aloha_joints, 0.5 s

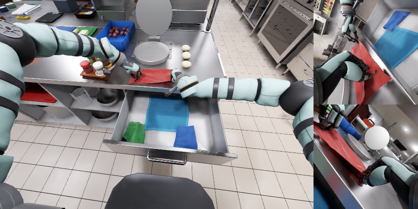R joints 83 40 -86 95 31 -66 110, 623 -24 880, 41 10 -91, 88 22 42, 0, tips 12 35 105, 18 41 105, 2 38 106. L joints 107 47 -128 65 -12 45 65, 632 174 880, 21 1 -98, -7 100 -1, 0, tips 12 -35 105, 18 -45 105, 4 -43 105. Torso joints 214. Base. Head 6 46. Camera 157 8 1325, 57 7 -82, 10 -100 -2
[1.866, 0.824, -2.231, 1.143, -0.208, 0.786, 1.127, 0.00, 0.012, -0.035, 0.105, 0.018, -0.045, 0.105, 0.004, -0.043, 0.105, 1.457, 0.692, -1.503, 1.659, 0.540, -1.148, 1.922, 0.00, 0.012, 0.035, 0.105, 0.018, 0.041, 0.105, 0.002, 0.038, 0.106, 0.214, 0.000, 0.000, 0.000, 0.098, 0.799]

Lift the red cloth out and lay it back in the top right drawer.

[1.862, 0.806, -2.244, 1.099, -0.229, 0.873, 1.116, 0.00, 0.014, -0.053, 0.097, 0.017, -0.034, 0.100, 0.004, -0.037, 0.102, 1.455, 0.692, -1.502, 1.662, 0.538, -1.151, 1.924, 0.00, 0.015, 0.053, 0.097, 0.016, 0.028, 0.099, 0.004, 0.033, 0.102, 0.214, 0.000, 0.000, 0.000, 0.100, 0.799]
